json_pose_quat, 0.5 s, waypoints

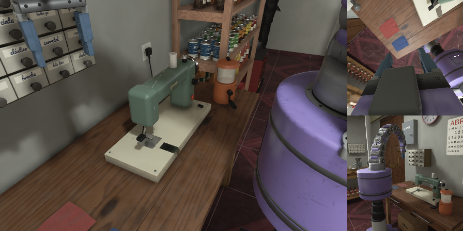R 411 388 465, 0 0 -100, -2 -100 0, 74. Camera -16 503 596, 63 -54 -56, -66 -75 -1
{"arm": {"position": [0.411, 0.388, 0.465], "rotation": [0.001, 1.000, -0.010, -0.001], "gripper": 0.074}}

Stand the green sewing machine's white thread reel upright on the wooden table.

{"arm": {"position": [0.502, 0.208, 0.438], "rotation": [0.001, 0.972, -0.237, -0.001], "gripper": 0.054}}
